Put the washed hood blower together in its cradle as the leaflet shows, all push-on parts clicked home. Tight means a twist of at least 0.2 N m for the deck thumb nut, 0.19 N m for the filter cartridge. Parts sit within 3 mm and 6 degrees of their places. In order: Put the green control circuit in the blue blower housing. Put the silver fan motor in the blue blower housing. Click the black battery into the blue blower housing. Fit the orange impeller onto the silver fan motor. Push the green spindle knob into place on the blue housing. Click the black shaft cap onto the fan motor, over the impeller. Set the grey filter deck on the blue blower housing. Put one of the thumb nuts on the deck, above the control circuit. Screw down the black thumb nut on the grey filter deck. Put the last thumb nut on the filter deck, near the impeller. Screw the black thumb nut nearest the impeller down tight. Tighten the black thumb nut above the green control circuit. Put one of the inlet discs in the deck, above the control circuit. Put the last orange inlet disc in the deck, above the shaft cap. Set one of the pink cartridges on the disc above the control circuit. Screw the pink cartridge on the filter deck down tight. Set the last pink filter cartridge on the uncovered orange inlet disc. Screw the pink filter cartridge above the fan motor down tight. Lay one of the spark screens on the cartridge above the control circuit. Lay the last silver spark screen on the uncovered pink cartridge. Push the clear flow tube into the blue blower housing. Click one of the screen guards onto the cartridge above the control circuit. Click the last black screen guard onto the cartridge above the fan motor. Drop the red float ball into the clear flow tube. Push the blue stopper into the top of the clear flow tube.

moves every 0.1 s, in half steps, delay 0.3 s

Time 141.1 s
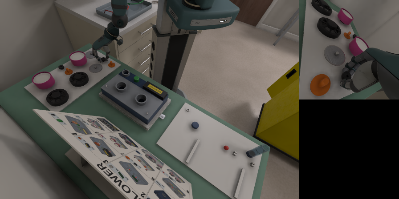C555 R445631410500600500401500484017t514531625i525562626m506564625e488492421

R502460498
R506436492500498500500
R513420482500496500500
R525418461500490500500
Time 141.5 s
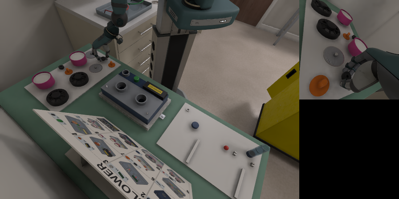C555 R445627410500600500401500484017t514530625i525561626m506564625e490488422

R540428441500484500500
R553450422500478500500
R559474410500474498500
R562492404500472498500
